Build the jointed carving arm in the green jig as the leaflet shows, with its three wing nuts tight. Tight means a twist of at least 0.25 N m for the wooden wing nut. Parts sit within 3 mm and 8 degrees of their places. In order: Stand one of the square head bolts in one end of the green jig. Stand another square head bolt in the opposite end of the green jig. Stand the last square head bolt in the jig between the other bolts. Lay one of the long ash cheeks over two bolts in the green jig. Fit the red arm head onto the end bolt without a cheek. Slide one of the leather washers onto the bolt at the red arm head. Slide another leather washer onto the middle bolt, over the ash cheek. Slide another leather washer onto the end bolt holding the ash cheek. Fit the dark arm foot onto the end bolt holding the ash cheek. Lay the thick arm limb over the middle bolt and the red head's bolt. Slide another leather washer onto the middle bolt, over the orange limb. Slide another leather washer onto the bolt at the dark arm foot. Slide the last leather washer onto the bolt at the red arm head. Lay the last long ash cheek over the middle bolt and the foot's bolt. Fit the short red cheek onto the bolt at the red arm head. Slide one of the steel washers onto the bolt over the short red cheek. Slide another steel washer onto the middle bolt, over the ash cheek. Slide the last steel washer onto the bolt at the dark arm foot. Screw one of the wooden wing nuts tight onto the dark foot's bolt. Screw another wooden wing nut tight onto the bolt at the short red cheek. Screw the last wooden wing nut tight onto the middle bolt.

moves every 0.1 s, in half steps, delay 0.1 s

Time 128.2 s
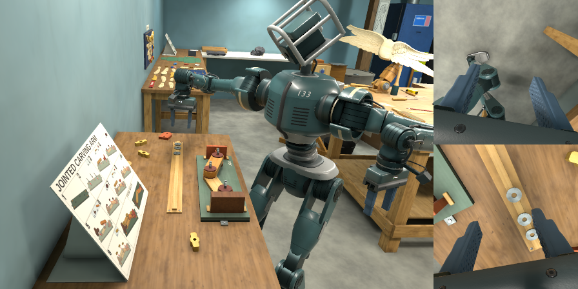C522 R469622590500600500401500512061e495587658 L619622444500600500410500457060e688579473

R466514465497500499500
R448522446496502501500
R435526433496502501500
R430530429496502501500
R432530428496502501500
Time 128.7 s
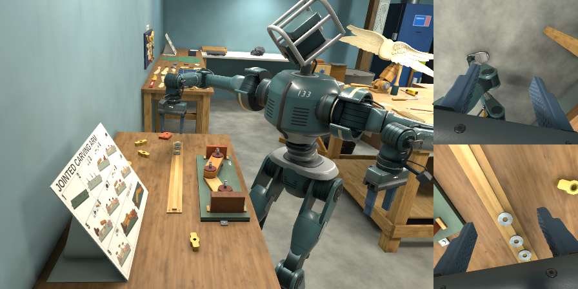C522 R456627578500600498401500514073e482575647 L619622444500600500410500457060e688579473

R430530426496502501500
R429530427494502502500e454460425
R429530427494500502500e458462417
R429528427494502502500e461474411
R429528427496502501500
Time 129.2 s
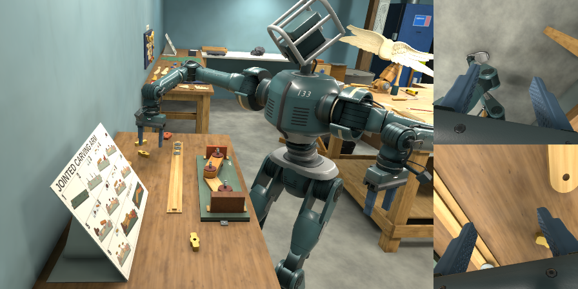C522 R437636558499600494401500515073e470565625 L619622444500600500410500457060e688579473

R430530429496502501500
R432532428494502502500
R432530428493502500500
R432528432
R438528438496502501500
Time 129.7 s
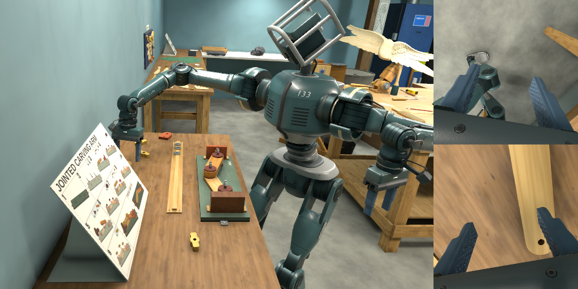C522 R418644539499599490402501517073e464569598 L619622444500600500410500457060e688579473

R453522452
R470514470
R485506486498500501500
hold
hold
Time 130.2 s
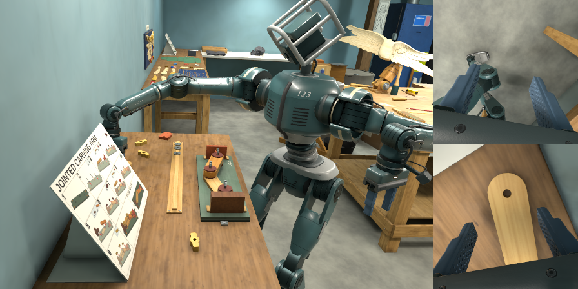C522 R409648530499599488402501518073e465575585 L619622444500600500410500457060e688579473

hold
hold
hold
R498500501
hold
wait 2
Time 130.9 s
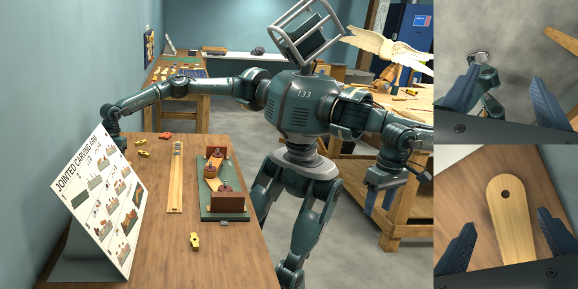C522 R409648530498599488402501518073e465575585 L619622444500600500410500457060e688579473

R498512508500502500500
R497526517500502500490
R498538518
R499540513501502502500
R499532506
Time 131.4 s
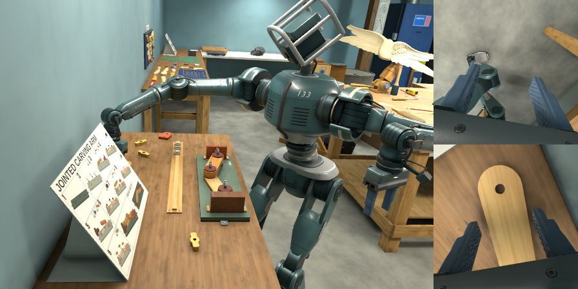C522 R409655533498599488402500519063e465578587 L619622444500600500410500457060e688579473

R499522503500500500500
R500510500
hold
hold
R500500500500500500460
R500500500500500500460
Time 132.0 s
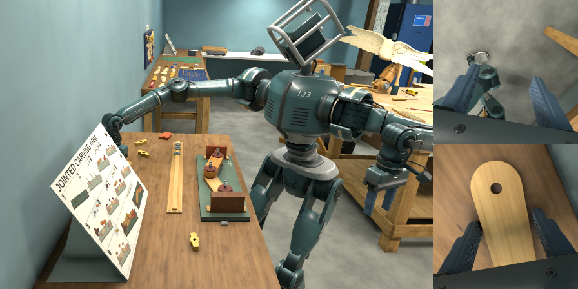C522 R409658534498599488402500519063e465580586 L619622444500600500410500457060e688579473

R500500500500500500460
R500500500500500500460
R500500500500500500490
R500500500500500500490
R502486499500500500490
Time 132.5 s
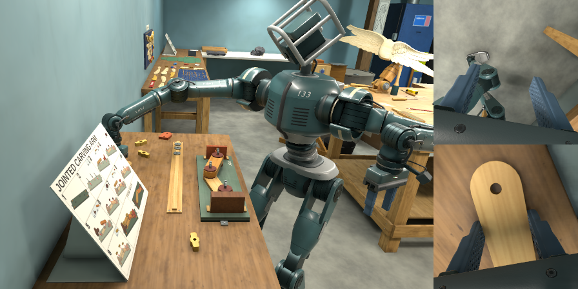C522 R409658534498599488402500519051e465580586 L619622444500600500410500457060e688579473

R504464499
R523444501500496500500
R551432507500492500500e497440560
R574432510500488500500
R586438509500486500500
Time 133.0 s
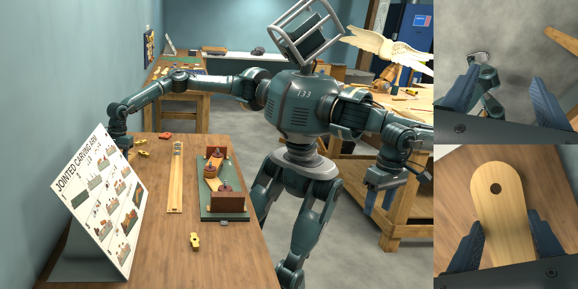C522 R418644535498599488401500514051e464568598 L619622444500600500410500457060e688578473

R591446506502486499500
R595450501502484499500
R598460491502484499500
R600472480502484499500
R598486467501484497500e503482493
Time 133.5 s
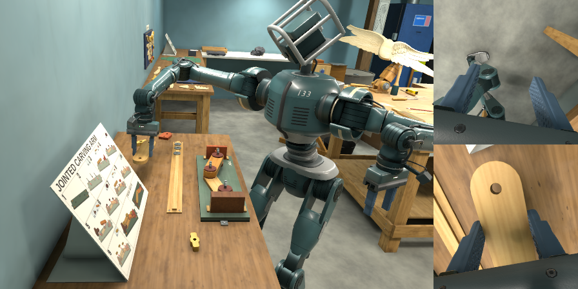C522 R444633533500599488400500500051e466561610 L619622444500600500410500457060e688578473

R597494458499482498500e500482476
R597498454500482500500
R596500452500484500500
R596500452501484497500
R596500452501482497500
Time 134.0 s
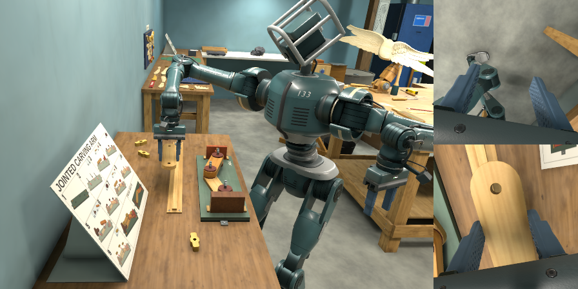C522 R470632521502599489401500484051e466558600 L619622444500600500410500457060e688579473

R597500454500482500500e504480439
R597500454500484500500
R592498454499484498500
R587500458499484498500
R573500465499488498500
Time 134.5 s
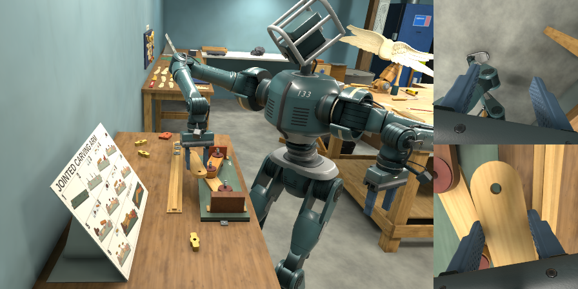C522 R495632509504599489405500469051e468554582 L619622444500600500410500457060e688579473

R552500474500492500500
R530500484500494500500
hold
R502498499
hold
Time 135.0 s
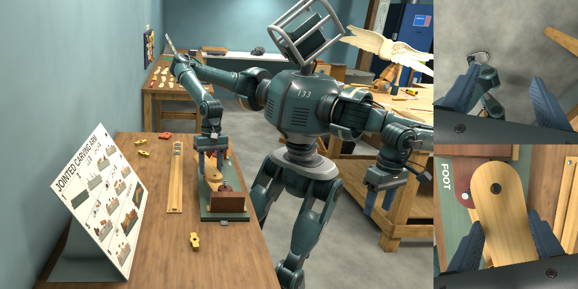C522 R503632505505599489406500465051e470554576 L619622444500600500410500457060e688579473

hold
R513500508
R526502514
R535502515e505488494
R533504514e505488494
R528504512
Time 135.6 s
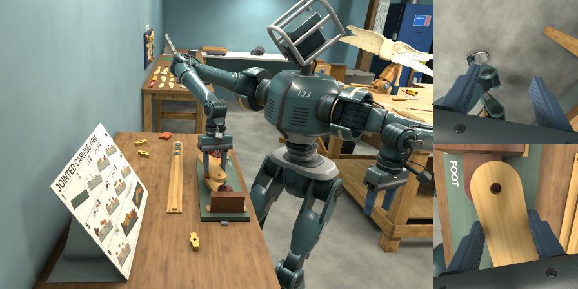C522 R509632507504599488406500465051e471552575 L619622444500600500410500457060e688579473

R521506510
R513504505
R507506503
R501512502
R499518503
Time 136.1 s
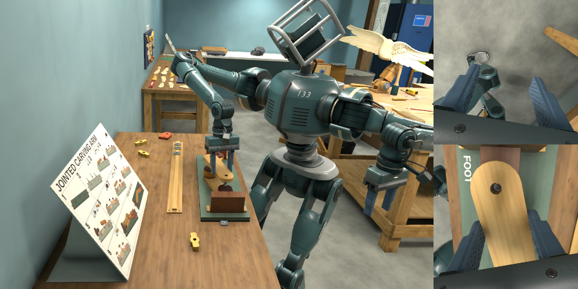C522 R513634509504599489406500465051e471552574 L619622444500600500410500457060e688579473

R500512500
R500504500
hold
hold
R499506498503500491500
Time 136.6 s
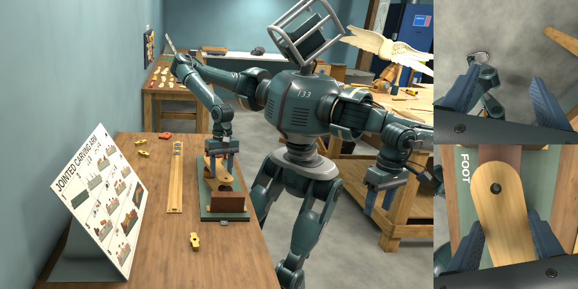C522 R513636509504599489406500465051e471553573 L619622444500600500410500457060e688579473

R496514498506500484500
R497518499504500488500
R500518500501500497500
R501516502497500509500
R503512501496500515500
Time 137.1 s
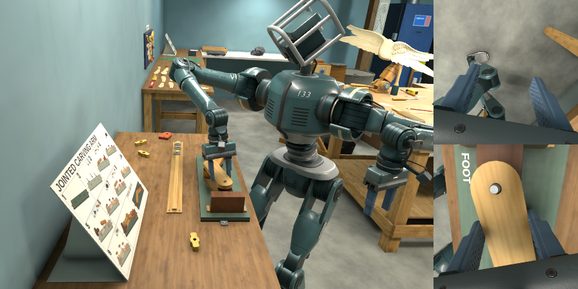C522 R512641509510599490407506465051e470557573 L619622444500600500410500457060e688579473

R503508501496500512500
hold
R500502500
R500500500
hold
hold
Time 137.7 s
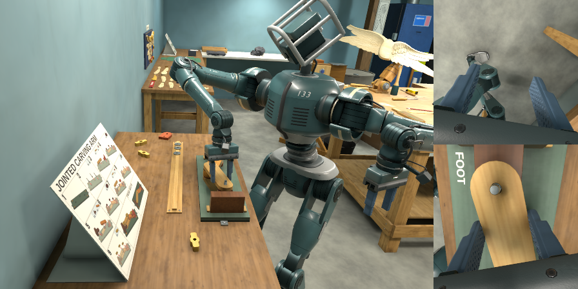C522 R513642509504599489406500465051e471556572 L619622444500600500410500457060e688579473

R500500500500500500514
hold
hold
hold
R500490500503500501500
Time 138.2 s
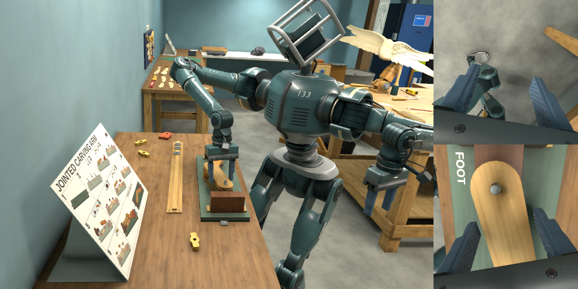C522 R513642509504599489406500465065e471556572 L619622444500600500410500457060e688579473

R499472503506500501500
R499452503509500503500e511466498
R498438504513500505500
R501440504513500505500
R501456504509502503500
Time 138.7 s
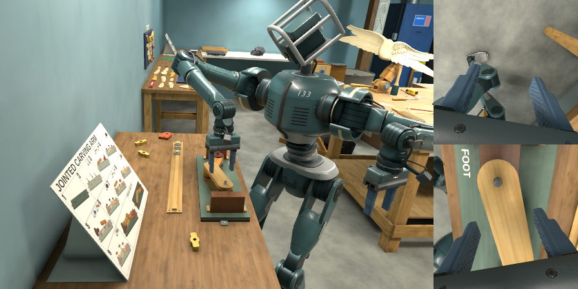C522 R512629510501600498406500465065e473548571 L619622444500600500410500457060e688579473

R499474503507500503500
hold
R500498500500500500500
hold
hold
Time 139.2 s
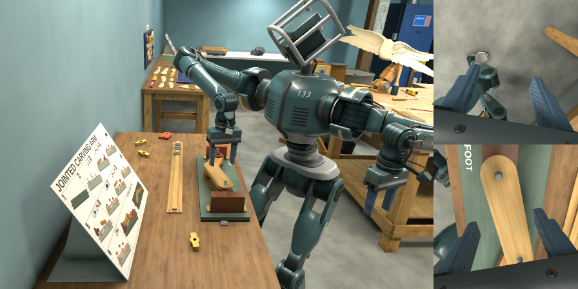C522 R512626510500600500406500465065e474547571 L619622444500600500410500457060e688579473

B499499495
B495497483
B490494465
B485491450
B482490440
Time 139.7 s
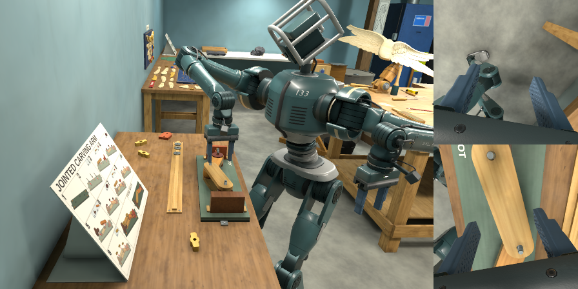C522 R509626522500600500403500474065e476547586 L609622446500600500406500466060e680579469

B481490438
B483491441
B486492451
B490494466
B496497484
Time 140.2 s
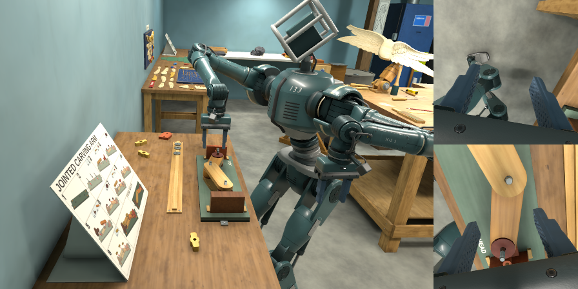C522 R505626549500600500400500494065e485547618 L588622455500600500401500485060e662579462

hold
hold
hold
hold
hold
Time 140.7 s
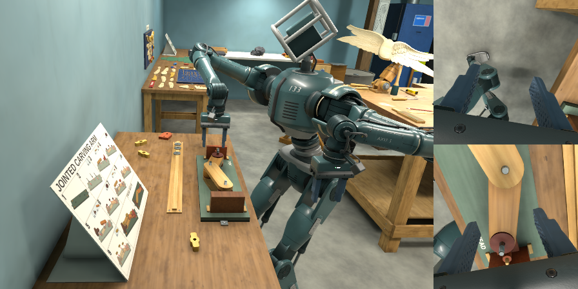C522 R505626549500600500400500494065e485547618 L587622455500600500401500485060e661579462

hold
R490504517500516500508
R479508536500534500500
R469512555500550500500
R463514564499560498500
R460516569501564497500
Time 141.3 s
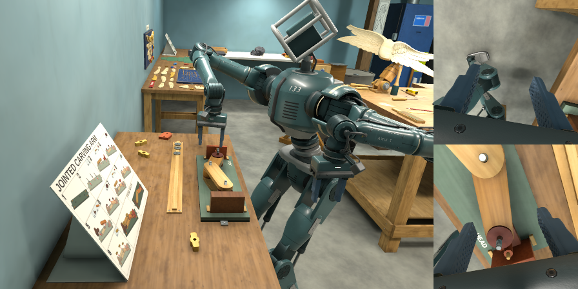C522 R500628558500600500403500523073e485548630 L587622455500600500401500485060e661579462

R460516569502566499500e508504569
R460516569502566499500e513504569
R460514569500564500500e515514572
R460514569500564500500e515534575
R458516570502566499500e516542574
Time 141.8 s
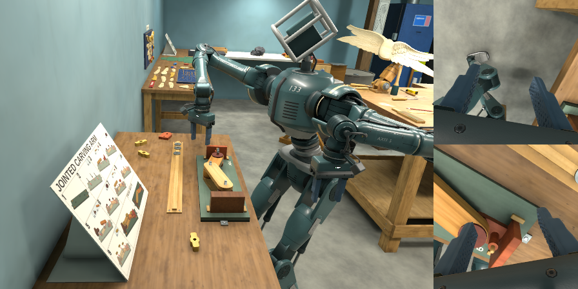C522 R489632577501600499434501575073e488552650 L587622455500600500401500485060e661579462

R460516569502566499500e520546571
R460516569502564499500e525540568
R461516570500564500500
R458514570501566502500
R460514569503564501500e530534552
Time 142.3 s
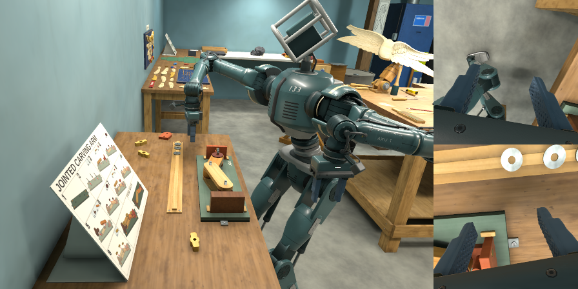C522 R478636596501600500490500599073e496563668 L587622455500600500401500485060e661579462

R460516569502564499500
R460516569500564500500
R460514569500566500500
R461516570502566499500
R460516569502564499500
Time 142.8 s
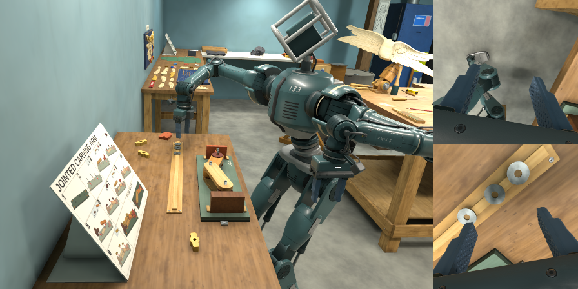C522 R467640615501600500550499587073e504570679 L587622455500600500401500485060e661579462

R460514569500564500500
R460514569500564500500
R460516569500564500500
R460516569500564500500
R460516569503564501500
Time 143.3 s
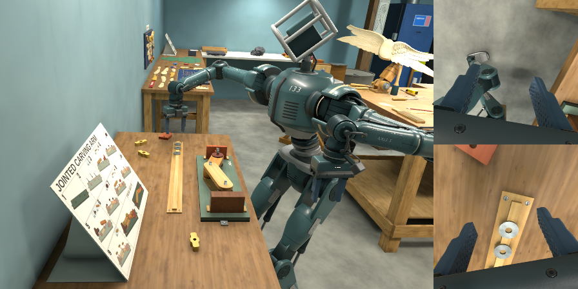C522 R456645634502600500591499542073e509574684 L587622455500600500401500485060e661579462

R460516569503564501500
R461514567500562500500
R465514562500558500500
R474510547500544500500
R483506528501528502500
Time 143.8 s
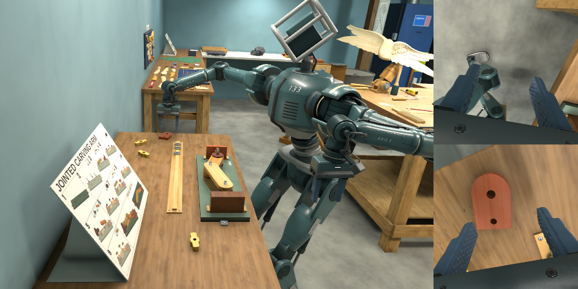C522 R446649651502600501599498486073e510574684 L587622455500600500401500485060e661579462

R490502514501514502500
hold
hold
hold
hold
hold
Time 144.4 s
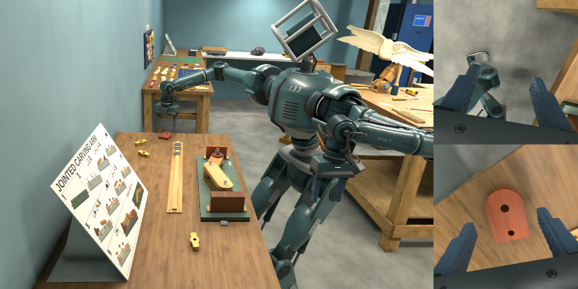C522 R445649654501600501597499477073e510575684 L587622455500600500401500485060e661579462

R501500497
hold
hold
hold
R499512491
R496526483500500500490
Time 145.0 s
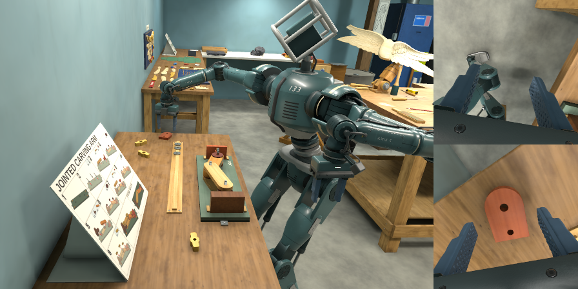C522 R445650653501600501597499477073e509574684 L587622455500600500401500485060e661579462

R494536485
R497536488
R499530496
R499522498500498500460
R500510500500498500460
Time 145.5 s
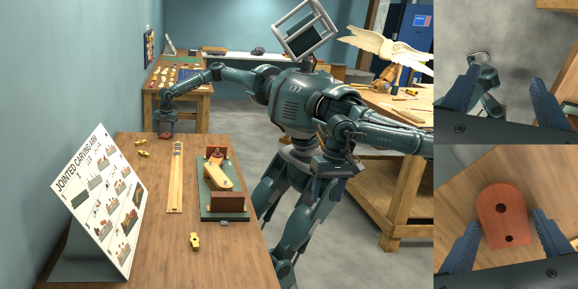C522 R444658651501600501597499478054e505575681 L587622455500600500401500485060e661579462

R500502500500500500460
R501500502500500500490
R502498499500500500490
R504478495500494500490
R509458489500484500500
R521462474500464500500
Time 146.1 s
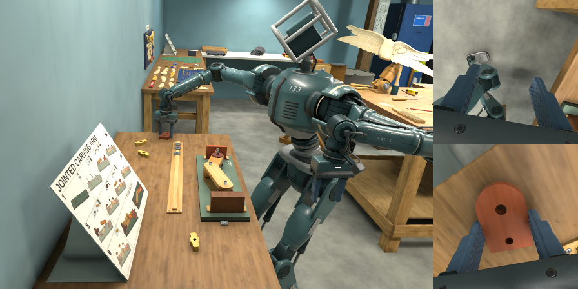C522 R444656650501600501598499481051e507575682 L587622455500600500401500485060e661579462

R532476459500444500500
R538484452500434500500
R538486450500432500500
R540486449500434500500
R539486451502434499500
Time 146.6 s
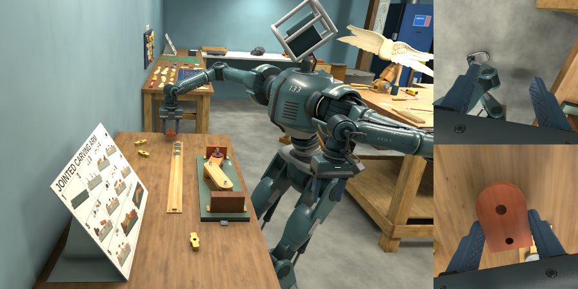C522 R453650638501600501594499535051e509575684 L587622455500600500401500485060e661579462

R539486451501432497500
R538486450499434498500
R538486450500434500500
R538486450500432500500e490490490
R539486451500432500500e488488486
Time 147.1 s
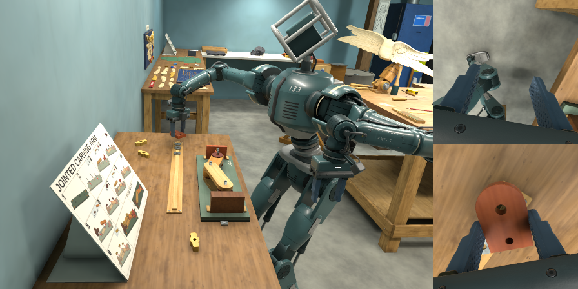C522 R464646625501600502554498584051e507574682 L587622455500600500401500485060e661578462

R539486451500434500500e487488487
R540486449499434498500
R538486450499434498500
R539486451500434500500
R539486451500434500500
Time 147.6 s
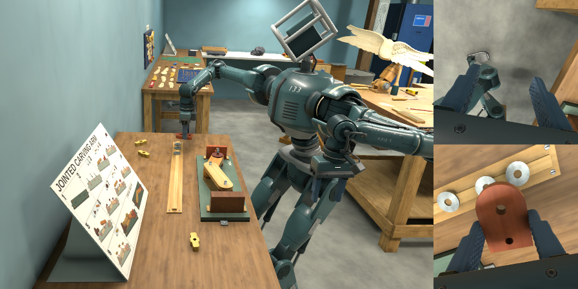C522 R475642611501600502494499600051e502571677 L587622455500600500401500485060e661579462

R541486450500432500500
R538486450499432498500e474482469
R538486450499434498500
R538486450500434500500
R541486450500434500500
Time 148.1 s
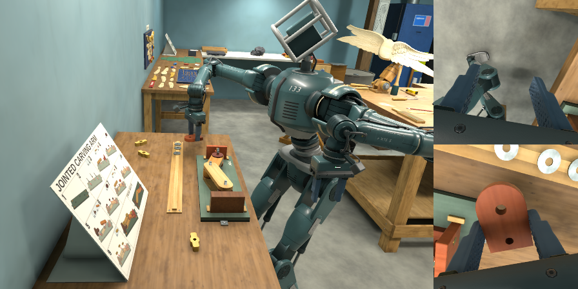C522 R485638598501600502435500576051e495567668 L587622455500600500401500485060e661579462

R539486451500434500500
R539486451500434500500e473480450
R539486451499432498500e476478446
R538486452499434498500
R536486456500440500500
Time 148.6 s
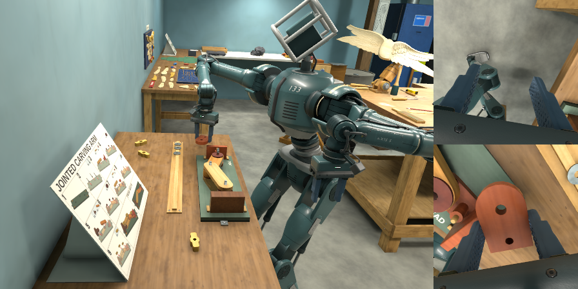C522 R496634584501600502403501523051e488562655 L587622455500600500401500485060e661579462

R528490466500454500500
R519494478499470498500
R507496488499486498500
R501498497
R500500500
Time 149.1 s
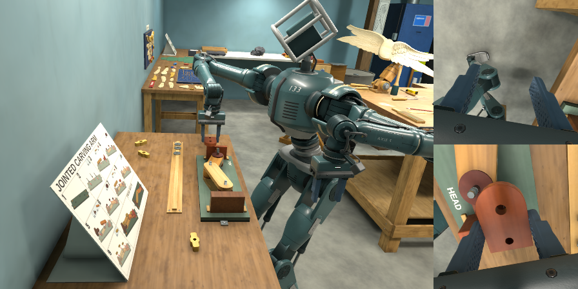C522 R501632577501600502400501492051e486561648 L587622455500600500401500485060e661579462

hold
R502500499
R512502497
R523502491
R529502490500498500500
R529504490
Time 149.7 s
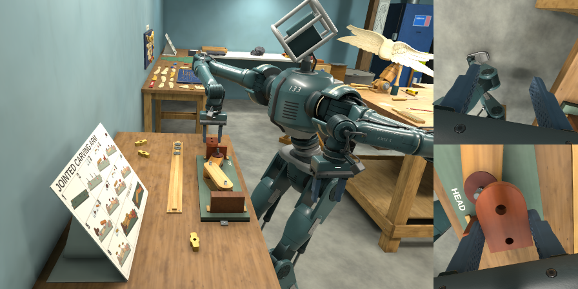C522 R505632576501600502400501492051e485561646 L587622455500600500401500485060e661579462

R525504490
R517504493
R512506497
R506508498
R503512501
